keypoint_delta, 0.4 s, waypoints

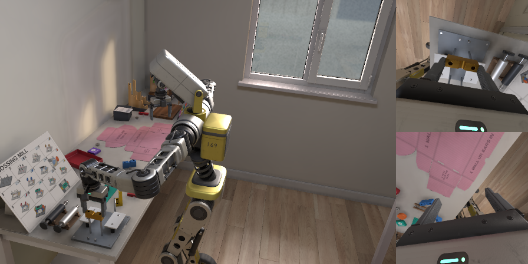R -170 841 1893, 1 100 0, 86 -1 52, 104. L -365 940 1128, 1 100 0, -97 1 24, 74. Base. Camera 1072, 3 44 90, 100 -6 0

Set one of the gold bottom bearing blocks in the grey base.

R502500500497498499496501501 L500509500512500497489500503 B500500500
